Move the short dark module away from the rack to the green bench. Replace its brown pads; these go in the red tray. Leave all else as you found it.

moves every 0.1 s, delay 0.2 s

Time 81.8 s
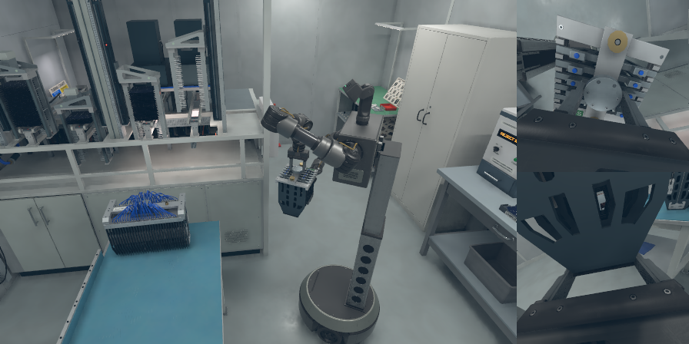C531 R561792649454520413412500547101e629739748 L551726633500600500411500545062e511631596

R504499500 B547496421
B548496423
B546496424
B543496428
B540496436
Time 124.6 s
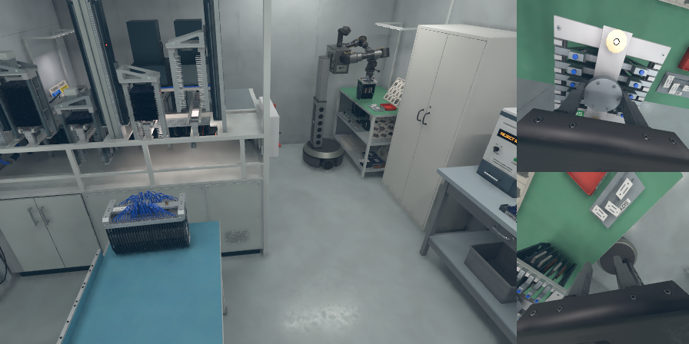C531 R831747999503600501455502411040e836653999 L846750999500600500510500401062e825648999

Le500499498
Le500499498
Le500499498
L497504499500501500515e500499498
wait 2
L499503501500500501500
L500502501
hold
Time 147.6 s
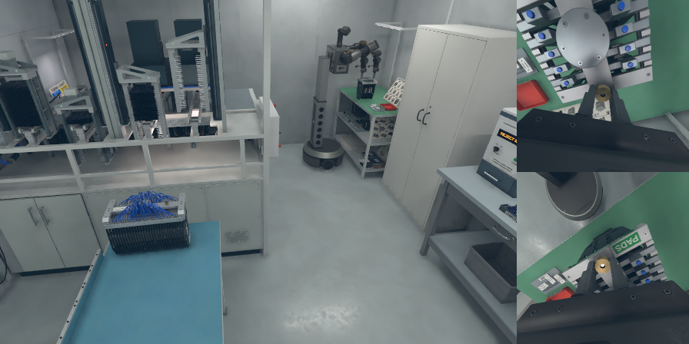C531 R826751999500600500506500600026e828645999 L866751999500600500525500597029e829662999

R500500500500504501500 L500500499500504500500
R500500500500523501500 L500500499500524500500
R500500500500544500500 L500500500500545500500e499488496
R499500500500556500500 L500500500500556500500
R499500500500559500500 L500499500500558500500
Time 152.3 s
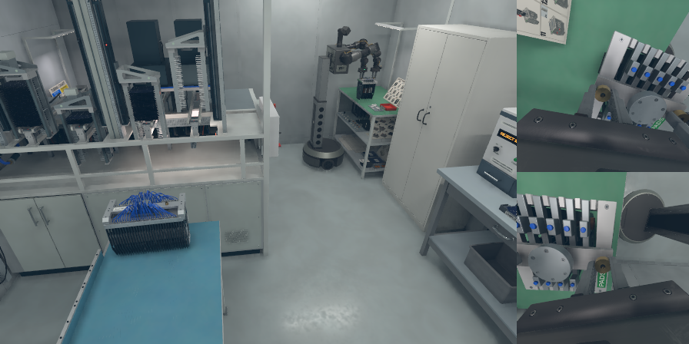C531 R825751999499600500419499442025e831651999 L866751999500600500409500458026e828657999

R502499500500441499500e496492503 L499500499500441500500e500505502
R502499500500440499500 L499500499500440500500e500499499
R502499500501440499500e500499499 L499500499500441500500e500499500
R502499500501440500500 L499500499500441500500e500499500
R502499500501441500500e501501499 L499500500500441500500
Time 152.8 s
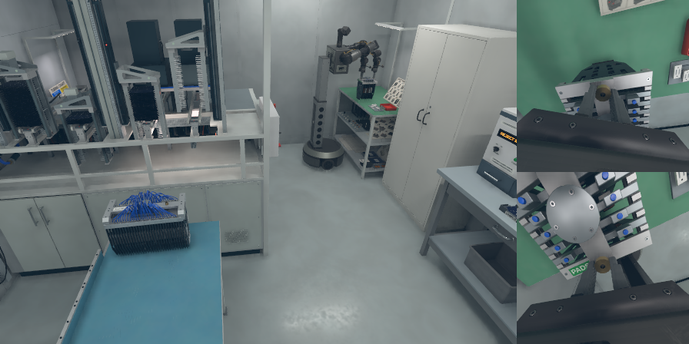C531 R825751999500600500510500401025e829646999 L866751999500600500491500400025e828660999

R502499500501441499500e501501499 L499500500500441500500e500500501
R502499500501441499500e502503497 L499500500500441500500e500499500
R502499501501441500500 L499500500500441500500e500499499
R502499501501441500500e500500499 L499500500500441500500e500499500
R501499501501440500500e500499499 L499500500500440500500e500500500
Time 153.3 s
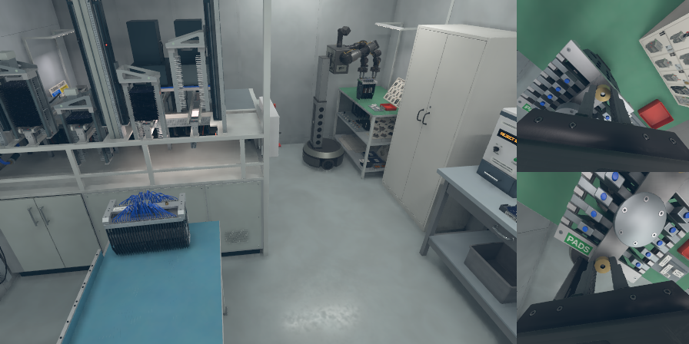C531 R825751999500600500591500458025e829646999 L866751999500600500581500442025e828660999

R501499501501441500500e501501498 L499500500500441500500e501499499
R501499501500441500500e502502498 L499500500500442500500e500500500
R501499501500441500500 L499500500500442500500e500500500
R501499501501441500500e500500499 L499500500500441500500e500499500
R501499501500441500500e500500499 L499500500500441500500e501500500
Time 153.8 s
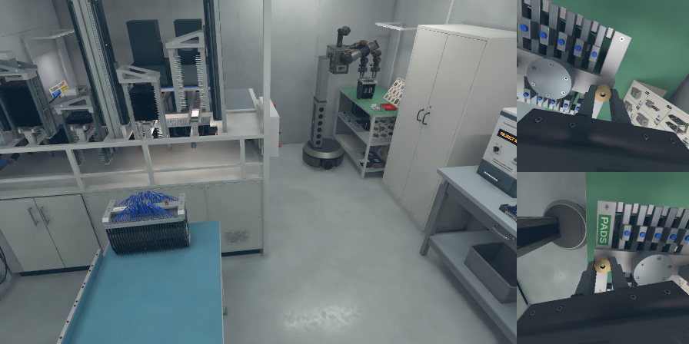C531 R826751999500600500581500558025e829646999 L866751999500600500591500542025e828660999

R501499501500441500500 L499500500500441500500e500500500
R500499500500444500515 L499500500500444500515
R500499500500464500500 L499500500500465500500e500501501
R500499500500485500500 L499500500500487500500
L499499499
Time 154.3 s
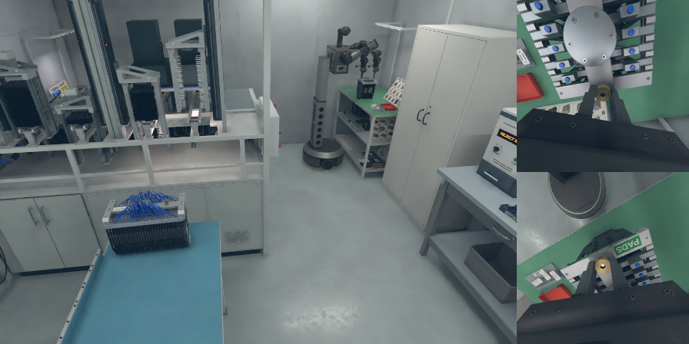C531 R826751999500600500503500600028e827643999 L866751999500600500521500598035e828661999

R500500499500504500500 L499499499500504500500
R500500500500524500500 L500499499500523500500
R500500500500545500500 L501500500500544500500
R500500500500556500500 L500500500500556500500
R500500500500557500500 L500500500500558500500e498486494
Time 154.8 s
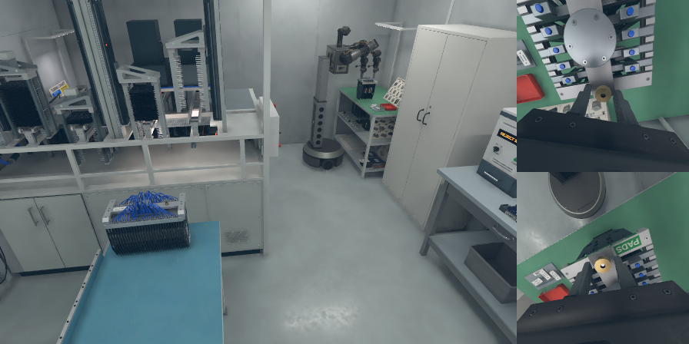C531 R826751999500600500532500595040e829645999 L866751999500600500549500587040e828659999

R500500500500558500500 L500500500500558500500
R500500500500558500500 L500499500500558500500
R499500500500558500500 L499499499500558500500
R499500500500559500500 L500500500500559500500
R500500500500559500500 L500500500500559500500e499494496
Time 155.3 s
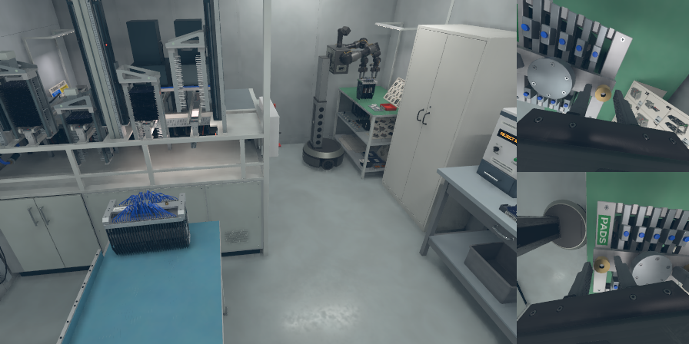C531 R826751999499600500598501521040e832653999 L866751999500600500600500502040e827652999

R501500500500558500500 L500499500500558500500e500498499
R500500500500558500500e502508499 L500500500500558500500e500501502
R500500500500558500500e499500502 L500500500500558500500
R499500500499559500500 L499500500500559500500e500500500
R499500500499559500500e499499502 L500499500499559500500e500501503
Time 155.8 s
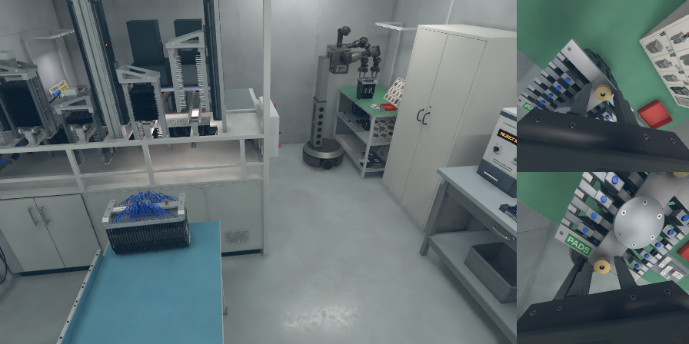C531 R826751999500600500568501426040e834658999 L866751999500600500553500415040e827650999

R499500500500558500500 L500500500499558500500e500501502
R500500500500559500500e499496501 L500500500500559500500e500500499
R500500500500559500500 L500500500500559500500e500500500
R500499500500559500500e499498501 L500500500500559500500e500500500
R499500500500558500500e500500500 L500500500500558500500e500500500
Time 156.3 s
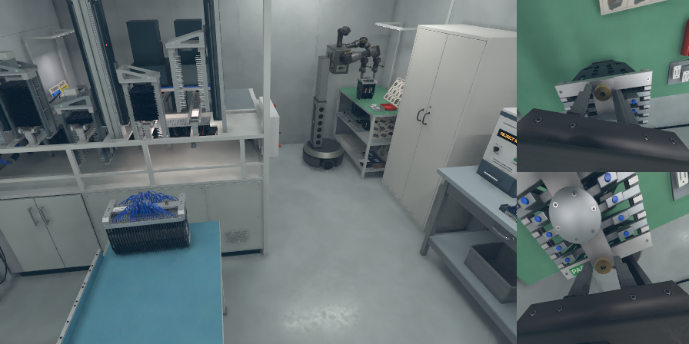C531 R826751999500600500469500405040e834658999 L866751999500600500451500413040e827650999

R500500500500558500500e499497501 L500499499500558500500e500501501
R500500500500558500500e500500500 L500500500500558500500
R500500500500559500500e500502500 L500500500500559500500e500499500
R500500499500559500500e500500500 L500500500499559500500e500502503
R500500499500559500500 L500500500499559500500
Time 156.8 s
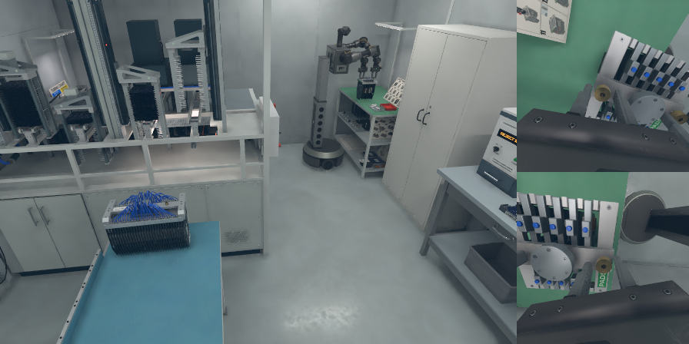C531 R826751999500600500402500478040e834658999 L866751999500600500400500498040e827650999

R499500500500558501500e500500500 L499500500500558500500
R499500500500554501500 L499499500500554500500
R500499499500535500500e500499500 L499499499500535500500
R500500500500515500500 L500499499500514500500
hold
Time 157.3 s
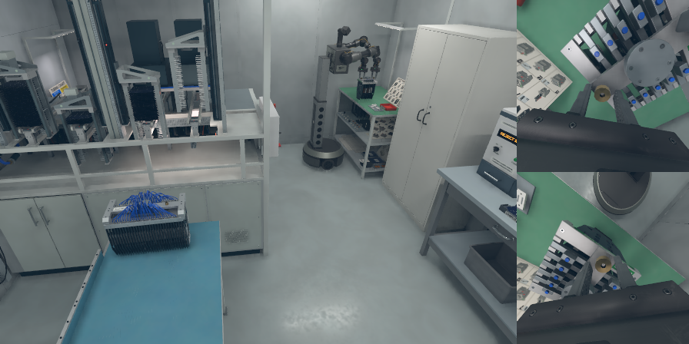C531 R826751999500600500424500565040e834659999 L866751999500600500438500578040e826646999

R500500500500500500460 L500501501500500500460
R500500500
hold
hold
hold
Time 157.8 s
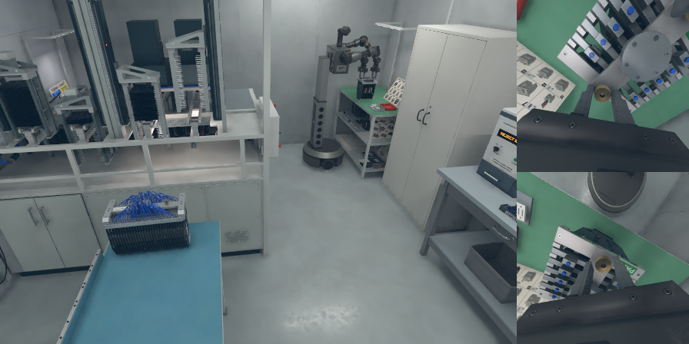C531 R826751999500600500426500567026e834659999 L866751999500600500439500580026e826646999

hold
hold
hold
R500500499500476500500 L499499500500477500500
R500500499500453500500 L499499500500453500500
R500500499500442500500e495485504 L499499500500441500500
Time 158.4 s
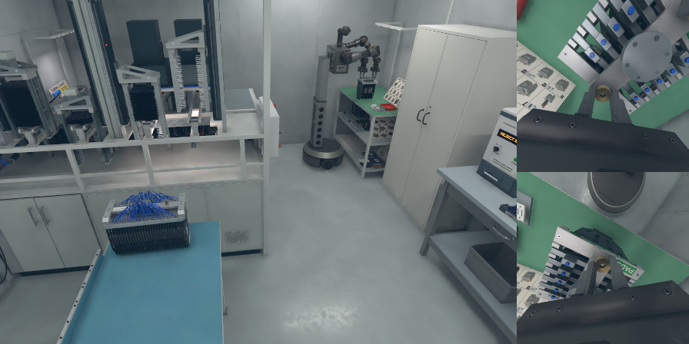C531 R826751999500600500413499550025e834658999 L866751999500600500425500566026e826647999

R501500499500441499500 L499499500500441500500
R501500499500441499500 L499499500500441500500
R501500499500441500500 L499499500500441500500
R501500499500441499500e494484504 L499499500500441500500
R502500499500441499500 L499499500500441500500
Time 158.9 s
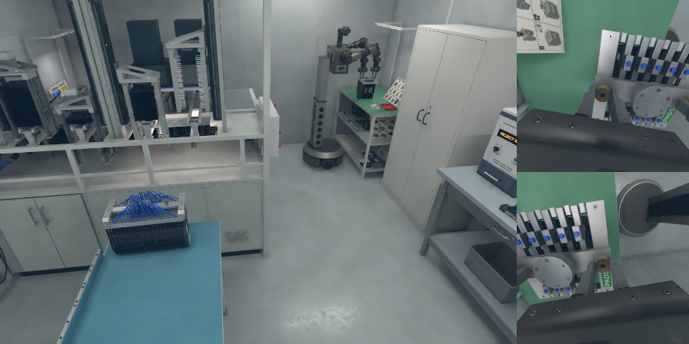C531 R825751999499600500409499459025e832652999 L866751999500600500403500477026e828654999

R502500499500441499500 L499499499500441500500
R502500499500441499500e496491502 L499499499500441500500
R502500499500440499500e498496501 L499499499500440500500e501506503
R503500500501441499500e501500499 L499499499500441500500e499499500
R503500500501440500500e500499499 L499499499500440500500e500499500
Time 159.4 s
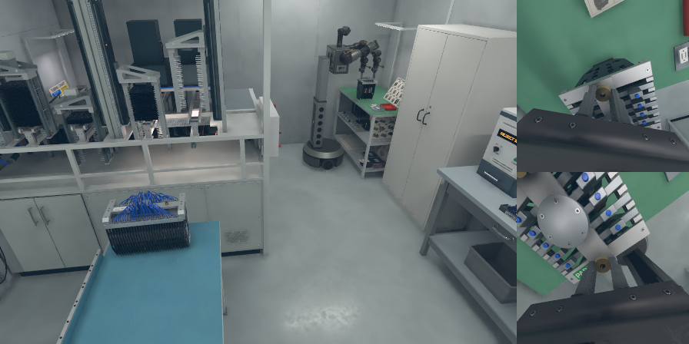C531 R825751999499600500489500401025e829646999 L866751999500600500470500405025e828660999

R503500500501441500500e500500499 L499499499500441500500e500498500
R502500501501441499500e500499499 L499499499500441500500e500499500
R502500501501441499500e501500499 L499499499500441500500e499499500
R502500501501441500500e502502498 L499499499500441500500e499498501
R502500501501440500500e501501499 L499499500500440500500e500500501
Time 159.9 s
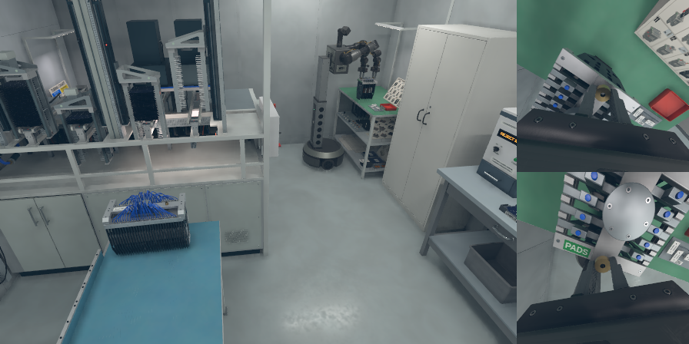C531 R825751999500600499580500440025e829646999 L866751999500600500568500426025e828660999

R502500501501440500500e501500499 L499499500499440501500e499499501
R501500501501441500500e500499500 L499500500499441501500e500500500
R501499501501441500500e500500499 L499499500500441500500e500499499
R501498501500441500500e499498500 L499498500500442500500e500498499
R500497501500441500500e499498500 L499498500500441500500e500499499
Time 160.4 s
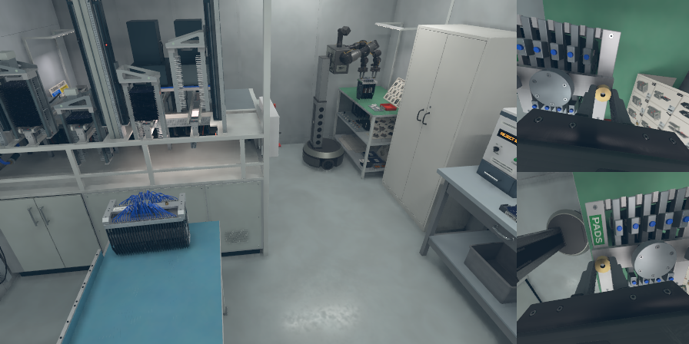C531 R826751999500600500592500540025e829646999 L866750999500600500597500522025e828660999

R500497501500441499500e499497501 L499497500500441501500e500497499
R500498501501441499500 L500498500500442500500
R500498500500445500500 L499497500500445500500e500502502
R500498500500465500500 L499499500500464500500
R499499500500486500500
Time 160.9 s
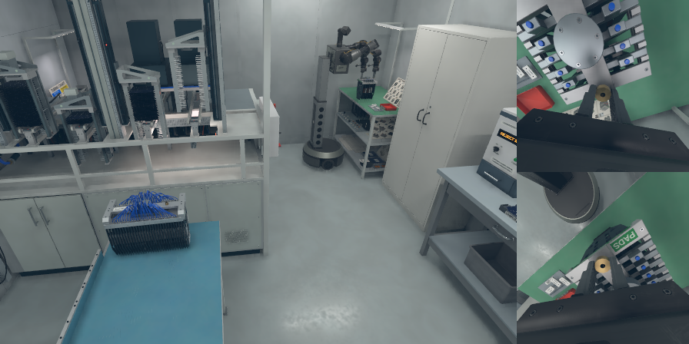C531 R826750999500600500513500599025e827643999 L866750999500600500531500595025e828660999

hold
hold
R500495500 L499495500
R500489499 L499489501
R502484494500505500500 L499484507500504500500
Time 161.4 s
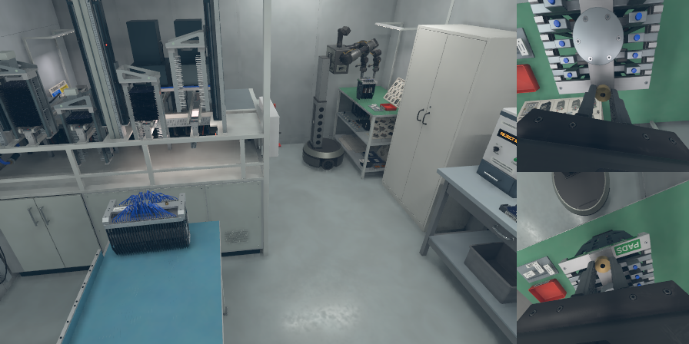C531 R826749999500600500500500600025e827642999 L866749999500600500519500598025e828660999

R506482486500511500500 L498482516500510500500
R512487476500519500500 L497488531500518500500e492484527
R517495466500527500500 L495495544500525500500e489486538
R522500457500534500500 L489500552500532500500e486489545
R525501451500539501500 L483500554500535500500e482489548
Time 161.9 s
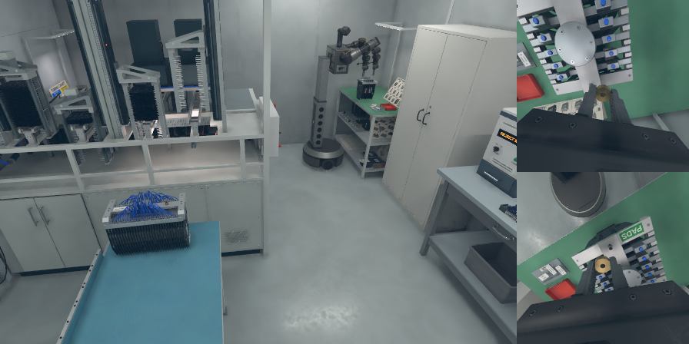C531 R831743999500600500531499595025e830637999 L864743999500600500547500588025e825653999

R526501446499543501500 L471500551500536501500e478488549
R526502445499544500500 L462499544500536501500
R525508446500546500500 L455499539500536500500
R524517449500548500500e509517453 L453501537500536500500
R521532457500547500500e509527465 L455509534500536500500
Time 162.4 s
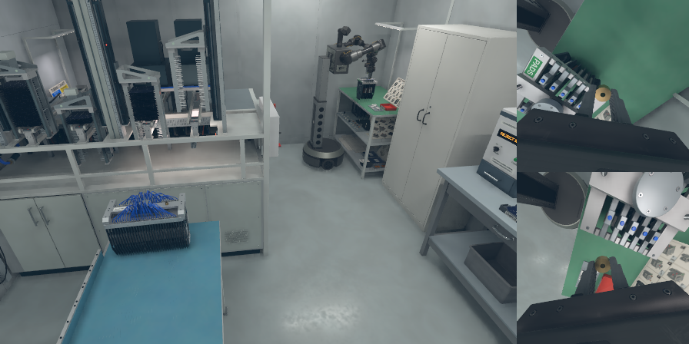C531 R844744999499600500585500552025e837641999 L849743999500600500588500548025e813648999

R517545467499546499500 L458521533501538501500
R511558479499542500500 L466537528500538501500
R506565490500536500500 L475550520500537501500e491540523
R502570497500533499500 L484562513500533500500e498552515
R501569500500531499500e502568501 L493566505500528499500e503557505
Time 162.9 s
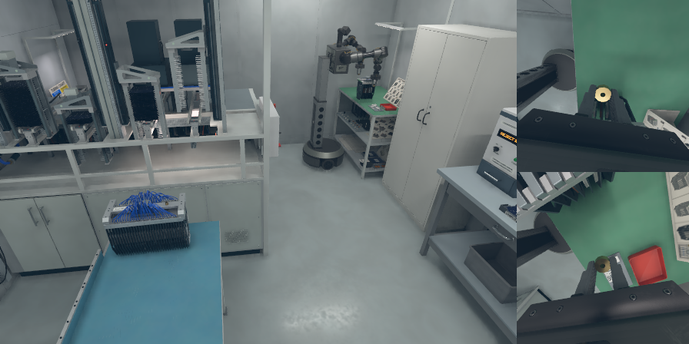C531 R851772999499600500596501472025e842662999 L829760999499600500597501478025e803656999

R500568501500529499500 L498567501500525500500
R499565500500527499500 L499567499500524500500
R499556501500523499500 L500565499500523499500e504548491
R499546501501520499500 L500562500500522499500e501547491
R500532502501513499500 L500552500500519499500
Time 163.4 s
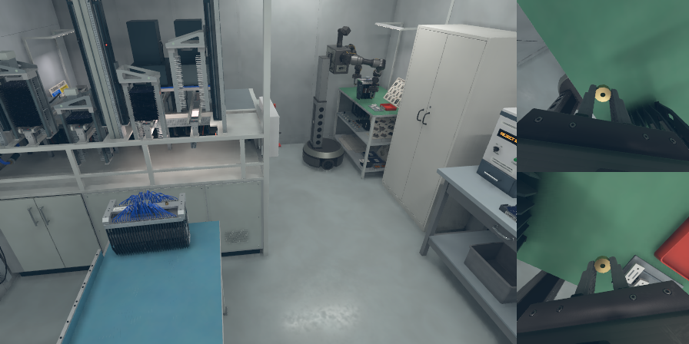C531 R851805999499600499572500430025e841693999 L828795999499600500578501438025e806684999

R500523502500507499500 L500543500500515499500
R500514502 L501531499500510499500
R499508500 L501521499500505499500
R500503500 L500513499
L499508500
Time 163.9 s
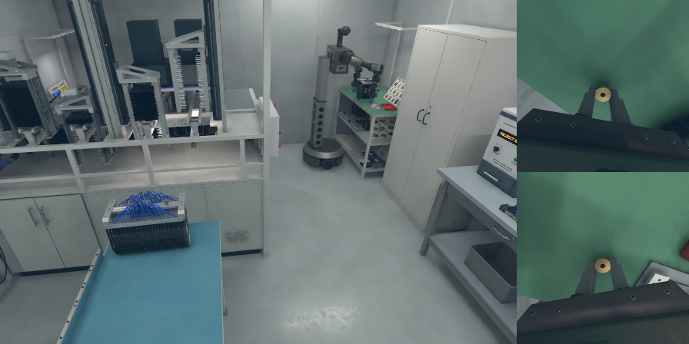C531 R851814999500600500565500424025e838703999 L828812999499600500565501424025e807698999

hold
hold
hold
R500500500501500500515 L500500499500500500515
hold
L500500500
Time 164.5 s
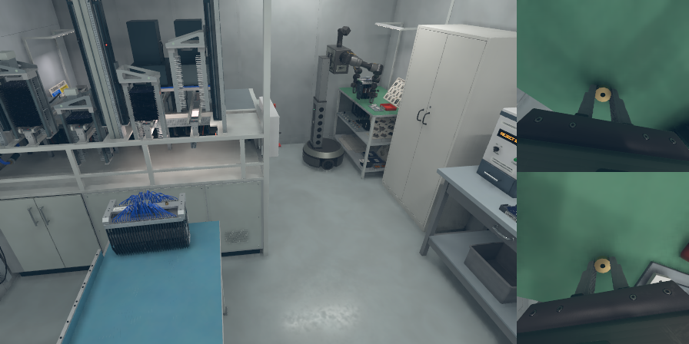C531 R851814999500600500565500424025e838703999 L828814999500600500565500424025e806700999

hold
hold
hold
R499497500 L500497500
R499493500 L500493500
R500484499 L500485500
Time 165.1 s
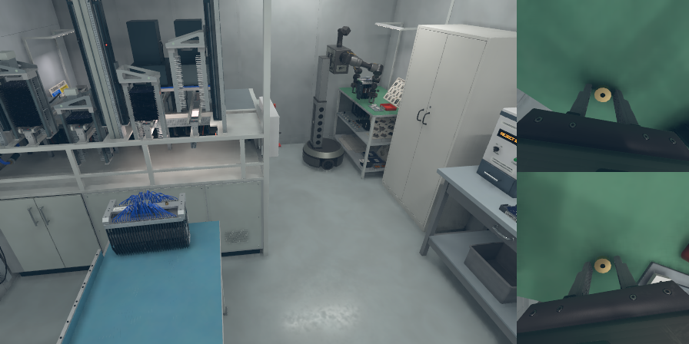C531 R851814999500600500565500424040e838703999 L828814999500600500565500424040e806700999

R500473499 L500477500
R499461497500496500540 L499466501
R498451493499489501540 L497456502e498466513
R497445490500483501540 L496446505
R495443487500480500538 L494441507
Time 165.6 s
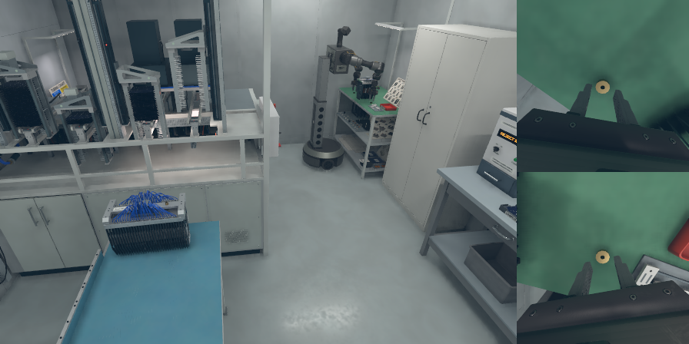C531 R851801999500600500568500427041e841691999 L827803999500600500565500424040e806690999

R495442485500478500500e502448480 L493437509
R495442485499477501500 L492436509
R495447486499478501500 L493438509
R496453488500480500500 L493442509e482460513
R497462490500484500500 L494448507e484464509
